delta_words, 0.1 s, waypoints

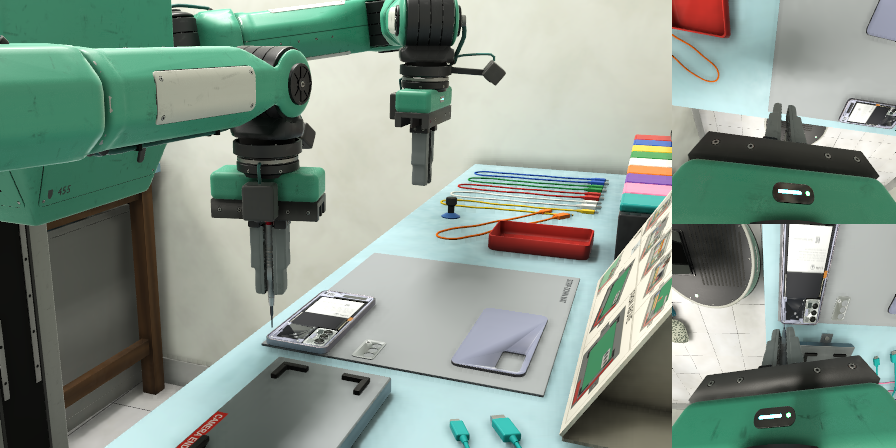R -68 266 748, 1 100 0, 99 -1 -17, 8. L 120 206 1019, 0 100 0, -40 0 -92, 8. Base. Camera 337, 0 26 97, 100 0 0

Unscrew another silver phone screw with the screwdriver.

R down 1 ccw 1 close 8 L right 0 tipaway 0 open 1 B500500500
